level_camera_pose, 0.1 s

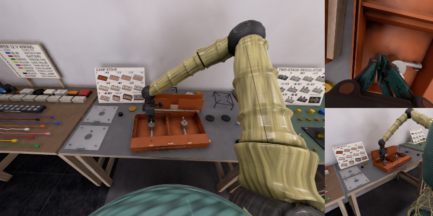R -78 633 565, 0 100 0, -4 0 -100, 5. Base. Head -18 43. Camera 693, 0 68 74, 100 0 0
R480658391500600500496500400005 B500500500 E500500

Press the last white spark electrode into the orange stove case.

R480658391500600500496500400000
